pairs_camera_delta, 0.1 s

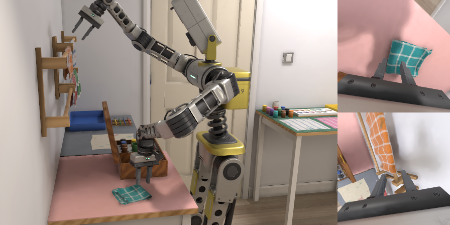R -412 -359 1694, -60 80 1, -76 -56 -32, 42. L -106 281 1519, -9 97 23, -86 5 -52, 36. Base. Camera 716, 2 -97 -25

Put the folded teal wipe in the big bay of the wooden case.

R: position x=+0 y=+0 z=+0 | L: position x=+0 y=+10 z=+3 rotation rx=+0.0 ry=+0.0 rz=+0.0 | base forward=+0 left=+0 turn_left=+0.0
